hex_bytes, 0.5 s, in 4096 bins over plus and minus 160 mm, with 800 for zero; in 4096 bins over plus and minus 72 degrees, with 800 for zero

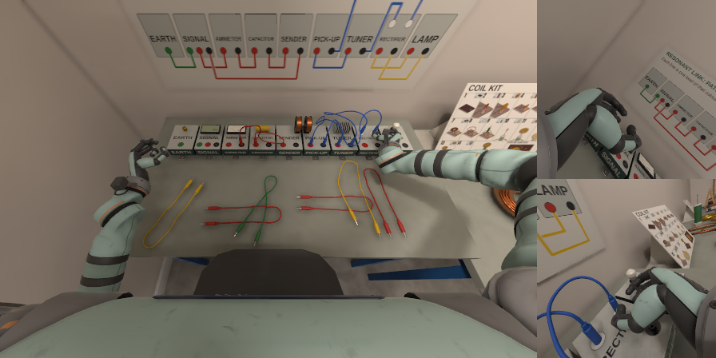R 430 510 507, -23 41 88, 97 1 24, 12, tips 15 22 90, 15 57 92, 6 37 62. L -291 377 328, 65 0 76, 76 1 -65, 11, tips 15 -23 90, 14 -57 91, 5 -37 62. Base. Head 0 55. Camera 576, 0 87 50, 100 0 0

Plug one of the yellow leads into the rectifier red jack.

98A788412800800800DB18008008008008008007FA7F6810800800800800800800DB6800800800800800800800800800800800800800800
